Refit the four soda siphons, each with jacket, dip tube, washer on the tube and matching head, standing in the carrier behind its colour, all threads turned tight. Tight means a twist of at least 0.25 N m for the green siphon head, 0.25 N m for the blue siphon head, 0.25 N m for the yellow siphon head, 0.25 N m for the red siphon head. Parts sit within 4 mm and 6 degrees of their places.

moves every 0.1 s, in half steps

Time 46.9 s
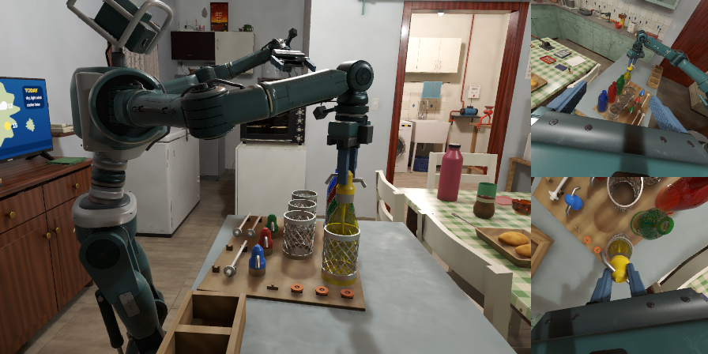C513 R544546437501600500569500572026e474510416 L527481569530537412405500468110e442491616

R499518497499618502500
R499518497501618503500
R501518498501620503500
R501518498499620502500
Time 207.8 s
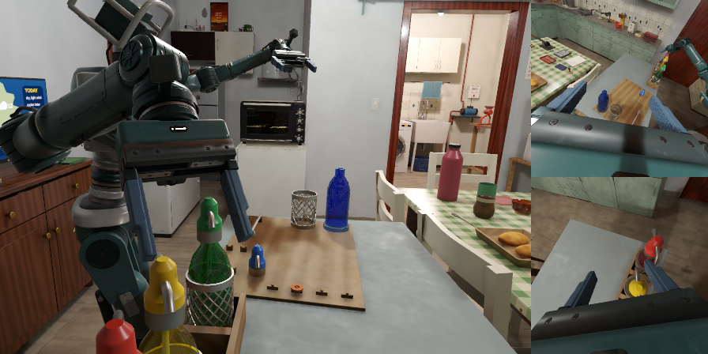C513 R486535330532577445414500450088e408522394 L528482569530538412405500468110e442491616

R551494606512496506500e525492495
R545502609512494506500e524500497
R539512611512494506500e517498498
R533522614512496506500e517496498
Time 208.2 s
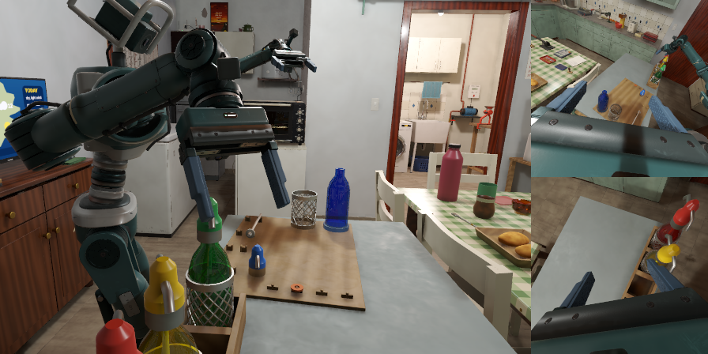C513 R495535354530583453415500447093e412520393 L528482569530538412405500468110e442491616

R530526615512496506500e522498498
R529526617511494506500e526496498
R529526617510494507500e535496498
R529526617511494508500e544494498
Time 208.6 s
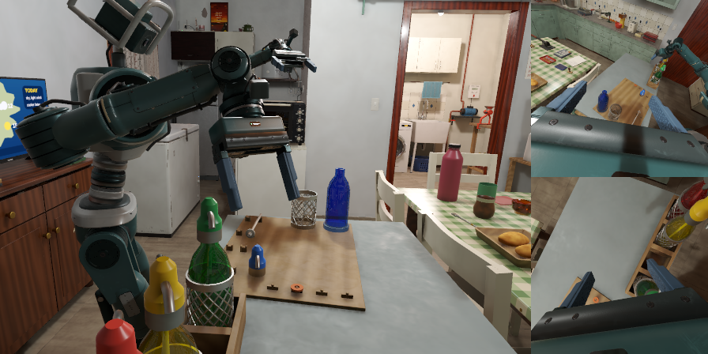C513 R501541380527588460417500444093e417520393 L527482569530537412405500468110e442491616

R528526619512494506500
R527526616512496506500
R527526616511496508500
R527526616511494508500
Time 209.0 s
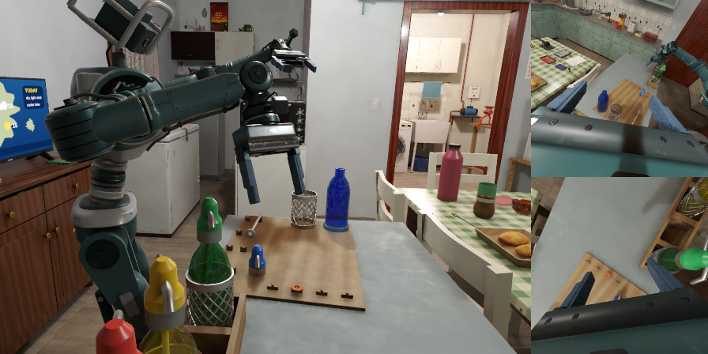C513 R506546403524592468419500441093e429516393 L527482569530537412405500468110e442491616

R527526616510494507500
R527526616510496507500
R527526616511496508500
R528524614511496508500
